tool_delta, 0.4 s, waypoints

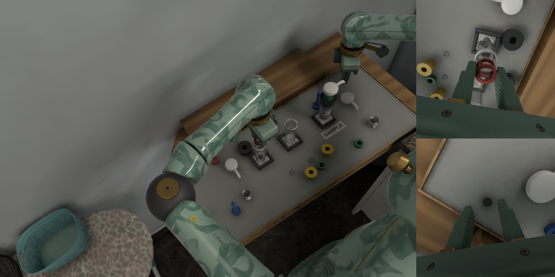R 276 922 669, 1 100 -1, -16 -1 -99, 33. L -13 813 411, -1 100 -1, -51 0 86, 27. Base. Camera 978, -17 87 45, 98 19 0

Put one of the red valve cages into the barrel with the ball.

R500502505500500500500 L500500503499500500496 B500500501
